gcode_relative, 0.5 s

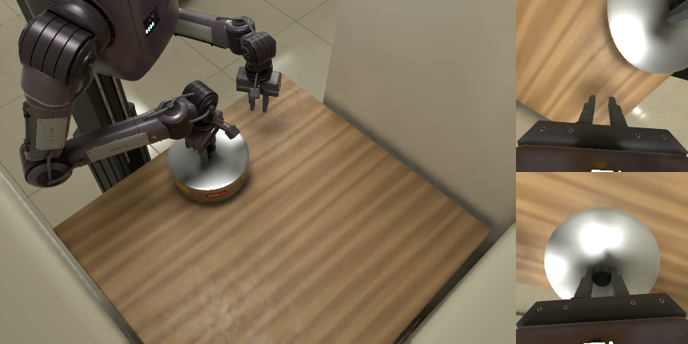R 222 -37 957, 0 1 -100, -15 -99 -1, 31. L 305 138 977, 0 0 -100, -99 -12 0, 24. Base. Camera 590 -715 2016, -18 52 -84, 95 32 0

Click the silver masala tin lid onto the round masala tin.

T1 G91 G1 X0.9 Y-0.3 Z16.0 A-0.2 B0.0 C0.0 S49.6
T2 G91 G1 X0.9 Y0.2 Z-0.3
